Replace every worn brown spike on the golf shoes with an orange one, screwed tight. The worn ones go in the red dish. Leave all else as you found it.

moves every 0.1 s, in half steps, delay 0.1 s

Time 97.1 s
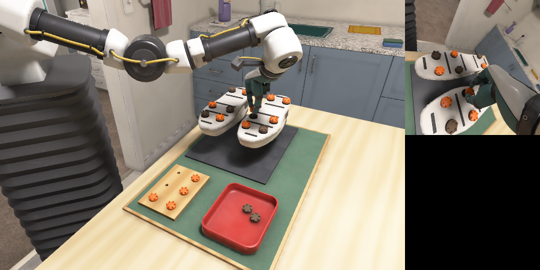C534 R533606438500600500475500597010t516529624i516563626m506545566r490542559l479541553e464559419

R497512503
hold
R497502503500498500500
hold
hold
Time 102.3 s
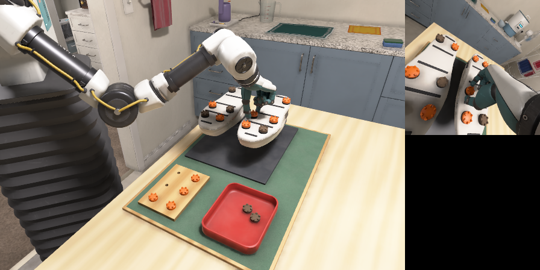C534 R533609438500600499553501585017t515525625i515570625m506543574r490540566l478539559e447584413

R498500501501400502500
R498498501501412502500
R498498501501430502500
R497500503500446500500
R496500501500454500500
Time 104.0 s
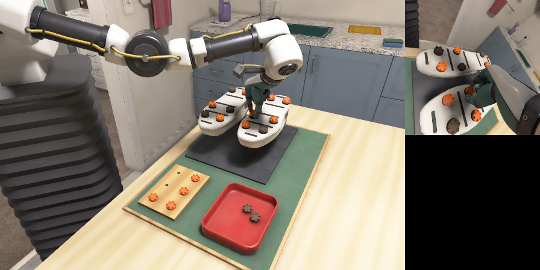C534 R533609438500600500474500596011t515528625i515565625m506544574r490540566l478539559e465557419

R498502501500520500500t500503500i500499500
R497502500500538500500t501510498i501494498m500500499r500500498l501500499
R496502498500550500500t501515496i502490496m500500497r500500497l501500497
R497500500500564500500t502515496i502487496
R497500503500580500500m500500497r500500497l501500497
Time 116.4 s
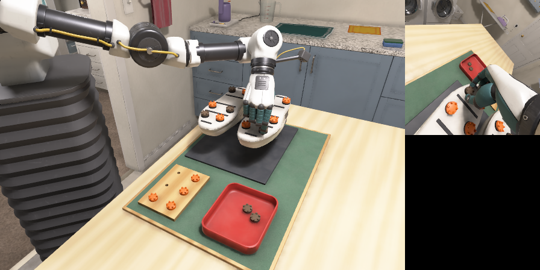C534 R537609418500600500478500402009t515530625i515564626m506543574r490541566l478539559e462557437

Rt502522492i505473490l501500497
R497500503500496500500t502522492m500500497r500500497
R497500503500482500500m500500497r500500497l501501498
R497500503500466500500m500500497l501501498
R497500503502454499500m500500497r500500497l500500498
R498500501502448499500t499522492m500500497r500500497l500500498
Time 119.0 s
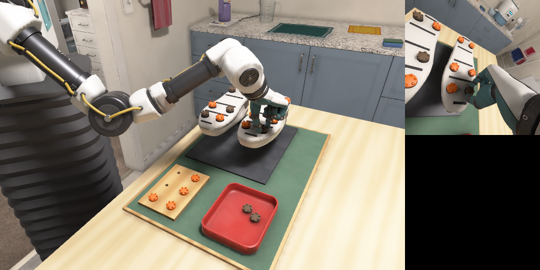C534 R537609418501600499565500576009t514529624i515563626m506545563r489543556l478542551e448581400

R497500500501412502500
R497500500501428502500
R497500500501442502500
R497500500500452500500
R496500501500470500500
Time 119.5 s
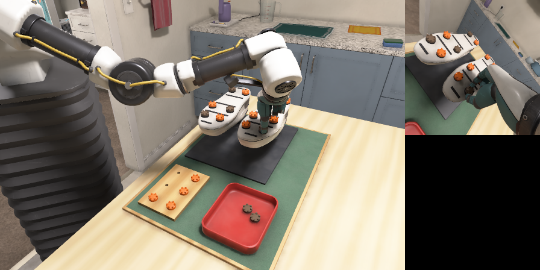C534 R537609418500600500505500600009t515529624i515563626m506545563r489543556l478542551e463561406

hold
hold
hold
Rt501507498i501492498
R498500501499504498500t501500500i500499500
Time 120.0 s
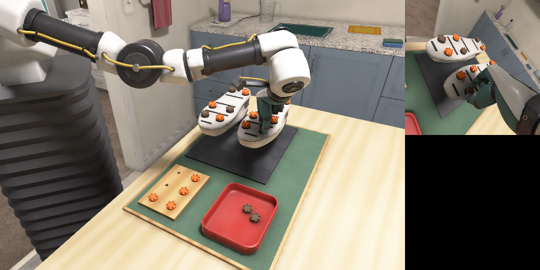C534 R537609418500600500497500600009t515529624i515563626m506545563r489543556l478542551e464558407

R498500501499520498500t500498500i500502500
R497500500500538500500t500496500i500504500
R497500500500548500500t500495500i500506499m500500502r500499502l500499501
R498500501500564500500t500497500i499506499m500497504r501497503l500500503
R500502503500582500500i500503499m500499509r500498506l500499503
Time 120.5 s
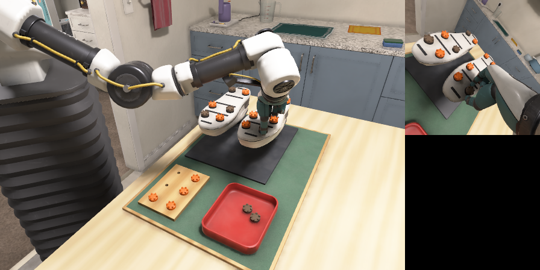C534 R537609418500600499530501596017t515524624i515569625m506544564r490541557l478541552e455572401

R497502503500598500500t500501500m500499507r500499504l501498506
R497500503500608500500i500499500m500501506r500500503
R497500505502614499500m500500502r500500502l500500503
R498500504502616499500m500500502r500500502l500500502
R500500503500616500500m500500502r500500502
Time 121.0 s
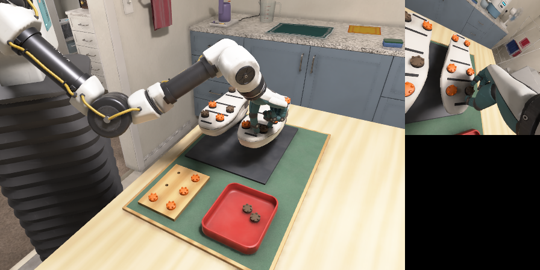C534 R537609418500600501594500534017t515525624i515570625m507543572r490540563l478540558e441589405

R500500503498616501500r500500502
R500500503497616500500r500500502
R500502503497614500500r500500502l501500501
R500500503498616501500
R500500503498618501500
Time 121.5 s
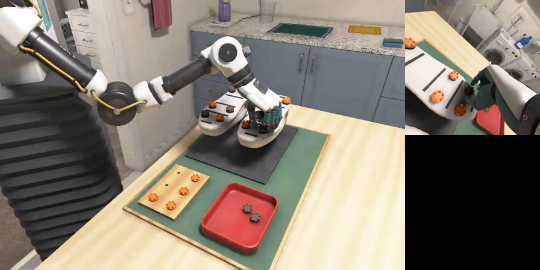C534 R537609418500600501579501439016t515525624i515570625m507543574r490540566l479539560e442589426

R500500503498612501500
R498500504497606503500
R497498503498596501500
R497498503498580501500
R498500501500562500500
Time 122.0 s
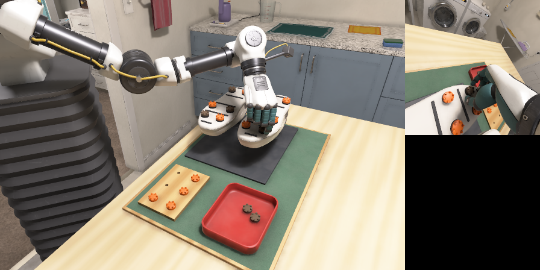C534 R537609418500600500504500400016t515525624i515570625m507543574r490540566l479539560e456570435

R498500501500552500500
R497500500500536500500
hold
hold
R497500503500500500500
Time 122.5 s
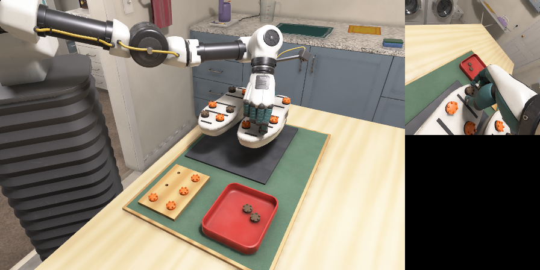C534 R537609418500600500478500402016t515525624i515570625m507543574r490540566l479539560e462557437

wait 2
Rt500504500i500496500
hold
R498502501500498500500t500504500
Rt500504500i500496500
Rt500504500i500496500
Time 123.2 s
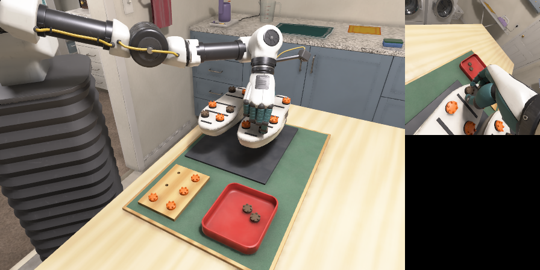C534 R537609418500600500479500402011t515529624i515566625m507543574r490540566l479539560e462557437

R498500501500496500500t500501500i500499500
R498500501500478500500t501506498i501494498m500501499r500500499l500500499
R497500500500458500500t501511496i502488496m500500497r500500497l500500497
R496500501500444500500t501513496i502487496
R497500503499428498500t501513496m500500497r500500497
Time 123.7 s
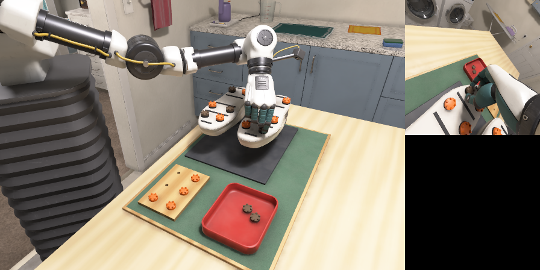C534 R537609418499600500503500400008t515530624i515564625m507543572r490540564l479540557e457569435

R498500501500412497500i502488497m500500497r500500497l501501498
R498500501502400499500m500500497l501501498
R497498500500392500500m500500497r500500497l501501498
R498500501500386500500m500500497r500500497l500500498
R498500501499384498500
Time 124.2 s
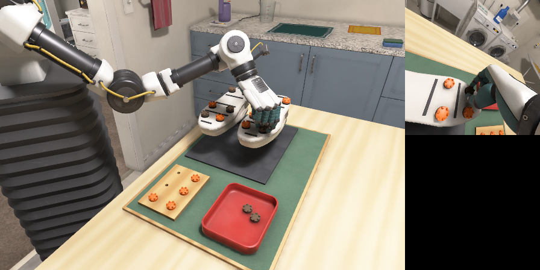C534 R537609418499600500578501437008t516531624i516564625m507543567r490540560l479541554e443588427

R498500501500382500500m500500497r500501497l500500498
R498500501500384500500
R498500501500384500500
R498500501502386499500m500501498r500501499l500501498
R500500503503386500500
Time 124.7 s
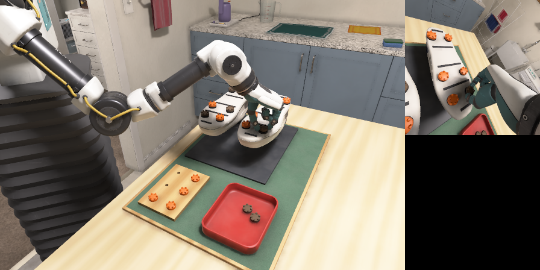C534 R537609418500600499594500534008t516531624i515564625m507544564r490541557l479541552e441589406

R500500503501386502500
R498498501501390502500t500513496r499502499
R498498501501400502500
R500500503503410500500
R500500503502426499500
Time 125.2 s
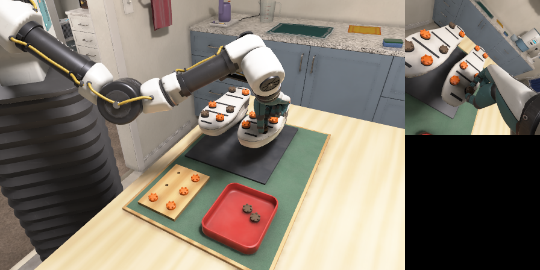C534 R537609418499600500532500595009t516530624i516564625m507544563r490543556l478542551e455573401

R500500503502440499500
R498500504499450498500
R497500503497468500500
R497500503497486500500
hold
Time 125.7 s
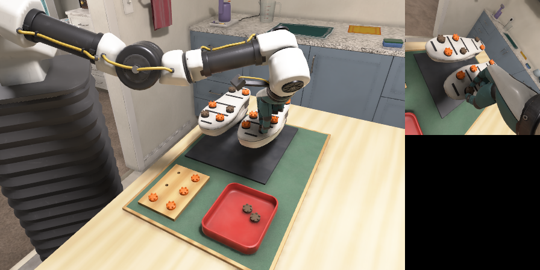C534 R537609418500600500496500600009t516530624i516564625m507544563r490543556l478542551e464558407

R497500503500500500500
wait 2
Rt500507498i501493498
R498500501500504500500t500501500i500499500
R498500501500520500500t500498500i500502500
R500500500499538498500t500497500i500504500
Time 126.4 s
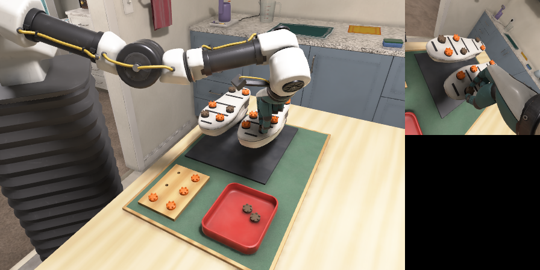C534 R537609418500600500498500600011t516529624i515564625m507544563r490543556l478542551e463561406

R497500500499548498500i500503500
R497500500500564500500t500499500
R496502501500582500500t500499500m500499504r500499502l500499501
R497502503500598500500i500501500m500499507r500498506l501498505
R498500504500608500500m499499508r500499504l500499504
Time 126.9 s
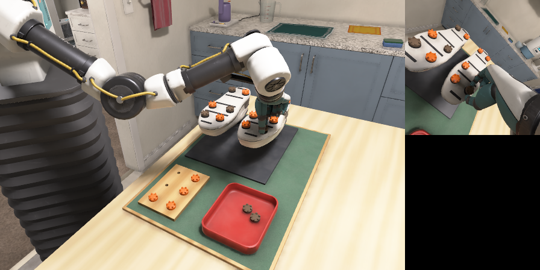C534 R537609417500600499551501586014t516526624i515567625m507544565r490542557l478541551e449580399

R498500504502614499500t500499500m499500506r500497504l501498504
R498500504502616499500m500500502r500498504l500499504
R498500501500616500500m500500502l501499504
R498500501498616501500m500500502l500501503
R500502503498616501500r500500502l501500502
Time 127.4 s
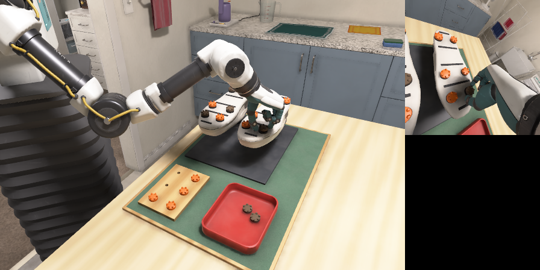C534 R537608417500600501600500505015t515525624i516569625m506543572r490539564l479539558e439591413

R500502503497616500500m500501502r500501502
R500500503497616500500
R500500503498618501500
R500500503498614501500
R500500503497606503500
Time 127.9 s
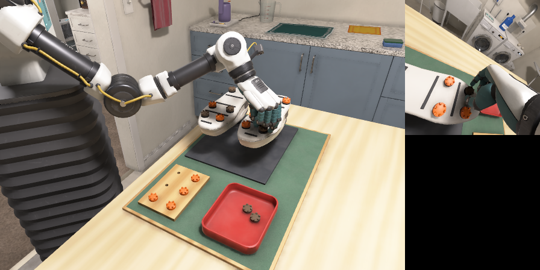C534 R537609418501600501557501418016t515525624i516569625m506544574r490540566l479539560e447582431

R497498503498596501500
R497498503498580501500
R498500501500564500500
R498500501500554500500
R497498500500536500500
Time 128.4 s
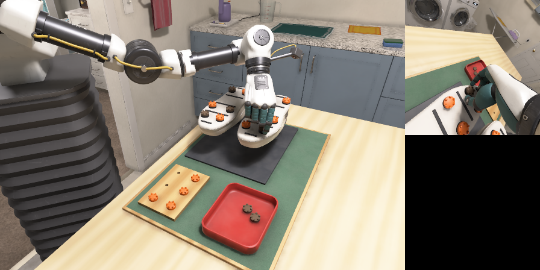C534 R537609418500600500489500401016t515525624i516569625m506544574r490540566l479539560e461561436

hold
R496502501
R496502501500500500500
hold
R498500501t500504500i500496500
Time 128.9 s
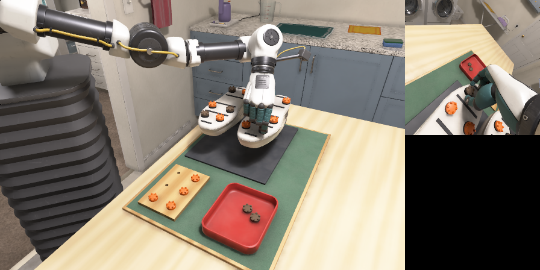C534 R537609418500600500478500402016t515525624i516569625m506544574r490540566l479539560e462557437

hold
hold
Rt500503500i500496500
R498500501500498500500t499500500i500499500
Rt500505499i500494499m500500499r500500499l500501499
R498502501500488500500t500510497i501490497m500500497r500500497l500500497
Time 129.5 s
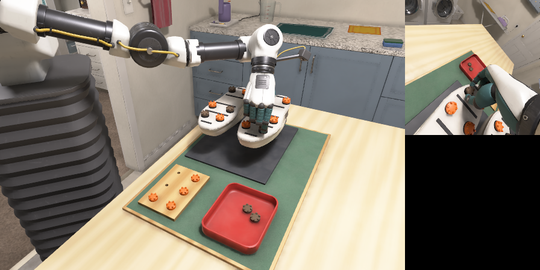C534 R537608418500600500479500402011t515528624i516565626m506544574r490540566l479539560e462557437

R497500503500470500500t501512497i501488496l501500497
R497500503500454500500t501513497i502487496m500500497r500500497l501500497
R497500503500438500500t501510497i502490497m500500497r500500497l501501497
R497500503500420500500t500506499i501494499m500500497
R496500501500408500500m500500497r500500497l500500498
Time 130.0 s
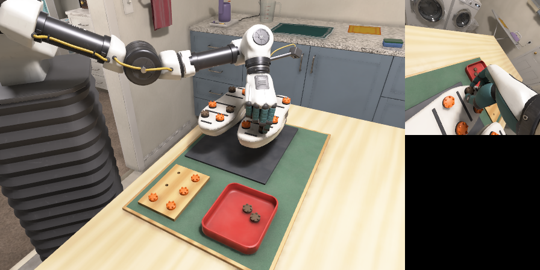C534 R537609418499600500515500401009t516530624i516564625m506544570r490540561l479540555e453575434

R497500500502396499500t499506499m500500497r500501497l500500498
R497500500502388499500t499508498i501491497m500500497
R497500500499384498500t499509498i502490497m500500497r500501498l500501498
R498500501499384498500t499511497i502489497m500500497r500501498
R498500501500384500500t499512496i502488496
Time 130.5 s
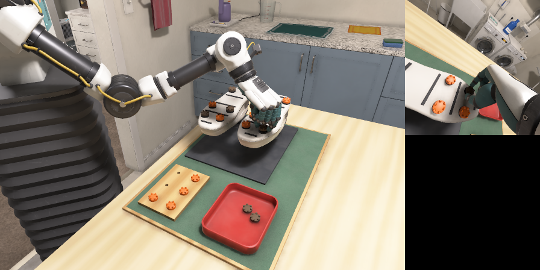C534 R537608418499600500588500453009t516530624i516564625m507544565r490541558l479540553e440590422

R498500501502384499500t499514496i501486496m500501498r500501499l500501499
R498500501502384499500t499513496
R498500501503386500500i502486496r499501499l500501499
R500500500501384502500r499501499
R499500498501384502500
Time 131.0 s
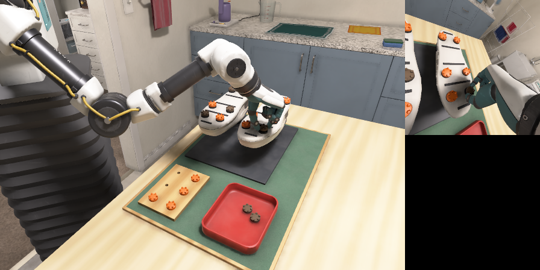C534 R537608418500600499587501549009t516530624i515564625m507545563r490542556l478542551e444586402

R500500500503392500500
R500500500503404500500
R500500500501418502500
R500500500501432502500
R500500500501444502500
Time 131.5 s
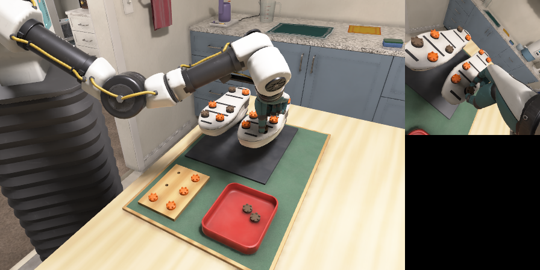C534 R537608418500600499522501598009t516530624i516564625m507545563r490543556l478542551e458568403

R498500501500456500500
R498500501500474500500
hold
R498500501
hold
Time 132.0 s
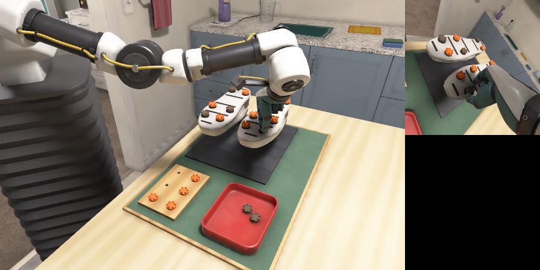C534 R537608418501600500496500600009t516530624i516564625m507545563r490543556l478542551e464558407

hold
R498496501
R498488501
R498474501500510503500
R499462498500520503500t500511497i501488496
R489460481500528500500t501507499i501492498
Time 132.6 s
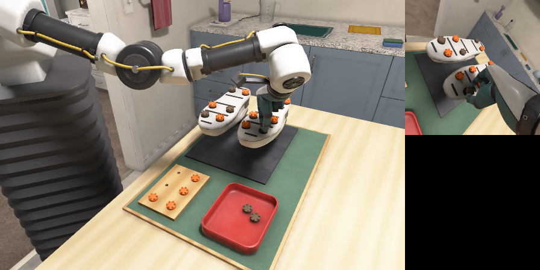C534 R537605418500600500500500600009t514530624i516564625m507545563r490543556l478542551e463561405

R479462455500534500500t501505499i501494498m500500501
R468476430500538500500t501507498i501493498r500500501l501500501
R465488417500538500500t501509498i501491498
R459502411501538502500t501511497i501490497r500501500
R459510408501538502500t501509498i501491498m500500499l500500499
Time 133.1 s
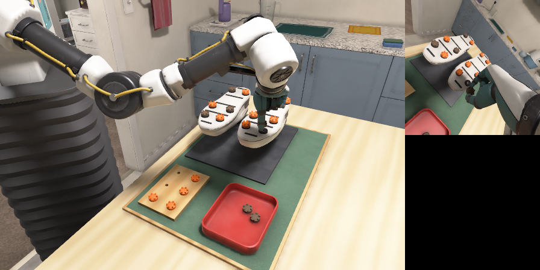C534 R531598403500600499530501595010t515530624i515564625m507545563r490542557l478542552e450572385

R462524414500536500500t501507498i501492498
R465538417500536500500t501506499i501494499m499500500
R467550423500536500500m500500501r500499501l500499501
R468560427500538500500m500500502
R471564430500536500500
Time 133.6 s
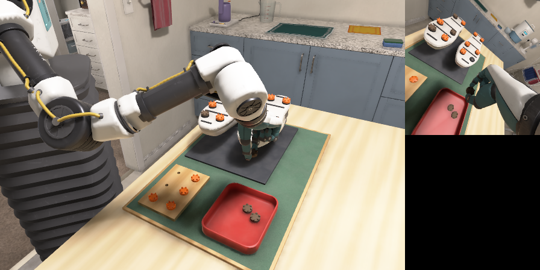C534 R523607381500600500559500581010t515529624i516564626m506545563r490543557l478541551e431573362

R471566430500538500500
R473562436499538498500
R477560449499536498500
R484552466500532500500
R491546481500528500500
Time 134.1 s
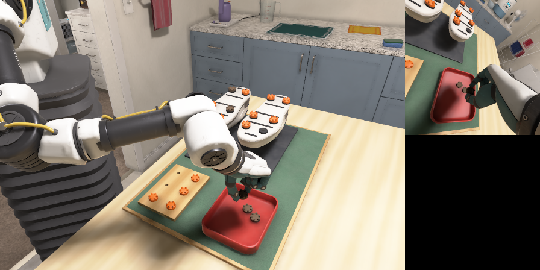C534 R516622365500600500581500558010t515529624i516564626m506545564r490542557l478541552e418570352

R496534493500518500500
R497520500499508498500
R500508503
R500504503
hold
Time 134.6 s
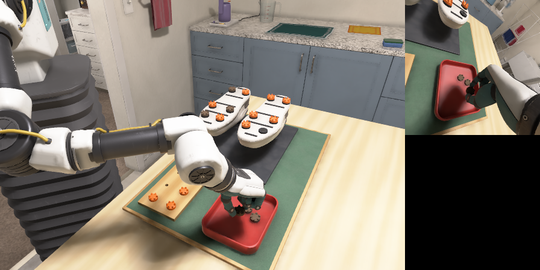C534 R516628363500600500587500549010t515529624i516564626m506545564r490542557l478541552e416573353

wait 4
R500500503
hold
hold
hold
R500512503
R497524503
R494538502
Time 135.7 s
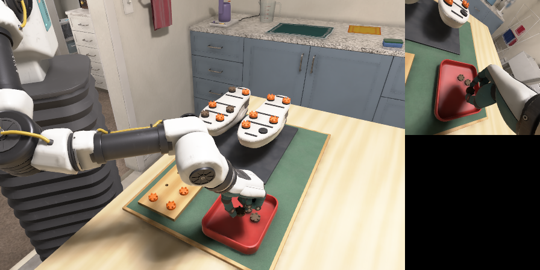C534 R516630364500600500587500549010t515529624i516564626m506545564r490542557l478541552e416574354

R493546501
R494546502
R498538501
R500526503
R500516503
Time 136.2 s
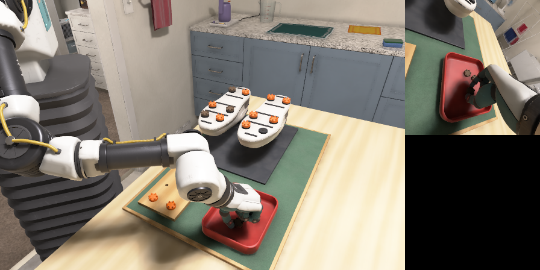C534 R515640364500600500587500549010t515529624i516564626m506545564r490542557l478541552e416579359

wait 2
Rt501505499i500495499
Rt500502500i500498500
Rt500499500i500501500
Rt500497500i500503500
R498498501t500495500i500505500
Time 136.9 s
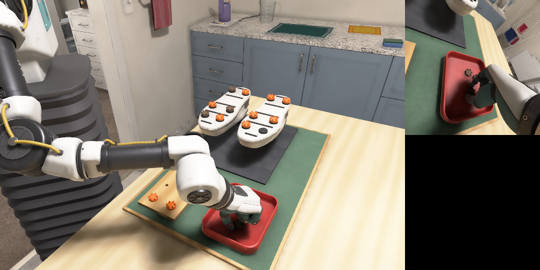C534 R515640364500600500587500549012t515528625i515566626m506545565r490542557l478541552e416579359

R498490501t500495500i500505500m500500502r500499504l501499503
R500474500500508500500t500497500m500499506l500499503
R498460501500516500500m500499508l500499503
R488450511500524500500i500500499r500500502
R476446521500528500500m500499503r500500502l501500502
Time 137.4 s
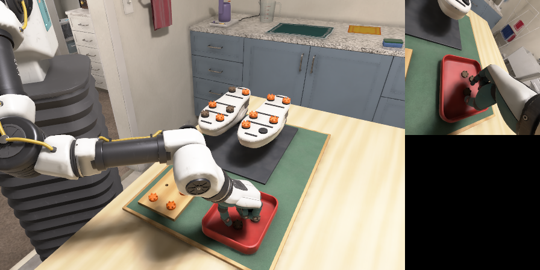C534 R514633364500600500592500540019t515524625i516571626m507544572r490541561l478540555e413575354

R455458542500530500500m500500502r500500502
R437476558500530500500r500500502l501500502
R424492569501530502500r500500502l500500502
R423498570503528500500r500500502
R424502571503530500500l500500502
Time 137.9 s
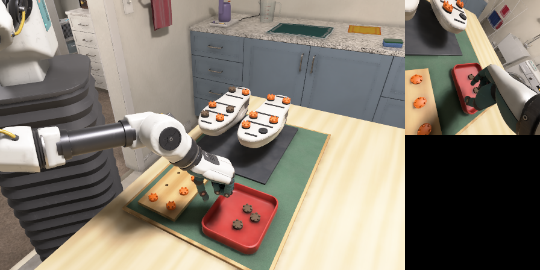C534 R498627377500600500599500516018t515524625i516571625m507544574r490541565l478540558e400566345

R426504567500530500500r500499501
R432508562500530500500r500499501
R444512551500528500500
R462522536501526502500
R480530520500522503500
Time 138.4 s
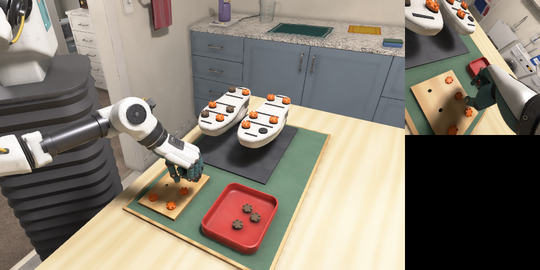C534 R483629391501600501600500491019t515524625i516571625m507544574r490540566l478540560e385585358

R492528509498512501500
R498520504
R501510502500500500500
R501504502
hold
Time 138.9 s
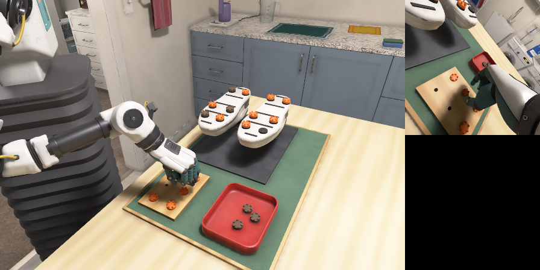C534 R482633392500600500599500485019t515524625i516571625m507544574r490540566l478540560e383592365

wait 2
R500508503
R500516503
R500528503
R500534503
R500528503
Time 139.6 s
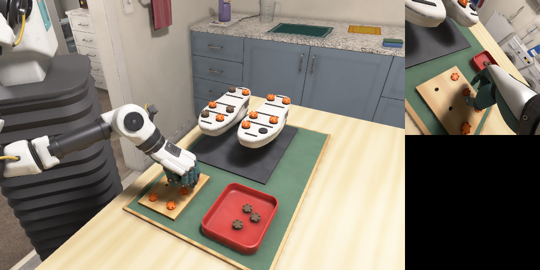C534 R482636392500600500599500485019t515524625i516571625m507544574r490540566l478540560e382594369

R500518503
hold
hold
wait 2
Rt500506500i499497501
Ri499497500
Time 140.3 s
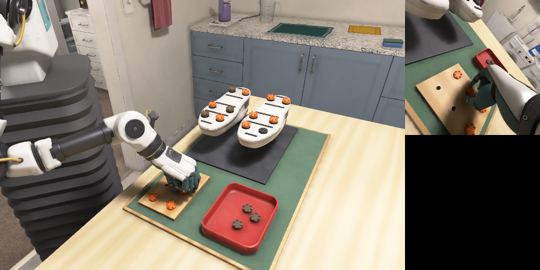C534 R482639392500600500599500485018t515524625i515570625m507544574r490540566l478540560e381595370

Ri499496500
Rt500505500i500493500
Ri500495500
Rt500505500i501494500
Rt500503499i501495499
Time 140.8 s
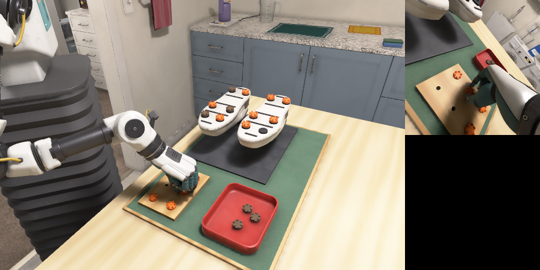C534 R482639392500600500599500485010t515530625i515566626m507544574r490540566l478540560e381595370

Rt500507498i501492498m500500499r500500499l501500499
Rt501512496i502488496m500500497r500500497l501500497
Rt501513496i502487496
Rm500500497r500500497
R498496501m500500497r500500497l501500498
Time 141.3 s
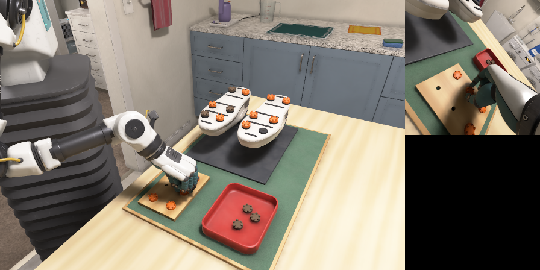C534 R482639392500600500599500485008t515531624i515565625m507544571r490540563l479540557e381595370

R500488503m500500497l501500498
R503470503500490500500m500500497r500500497l500500498
R507454505500478500500m500500497r500500497l500500498
R518440508500464500500
R533432516500452500500t502512497m500500497r500501497l500501498
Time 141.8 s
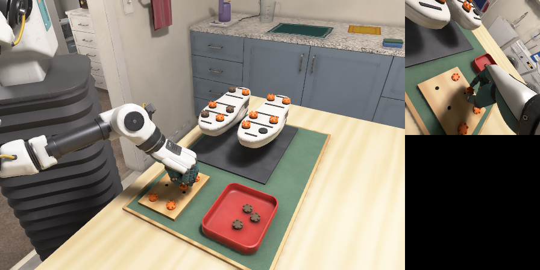C534 R483630392500600500600500498008t515531624i515565625m507544566r490540559l479540554e386586359

R549426526500442500500
R563424533500436500500
R569424533500432500500m500501498r500501499l500501499
R570424534500432500500
R569428533500434500500
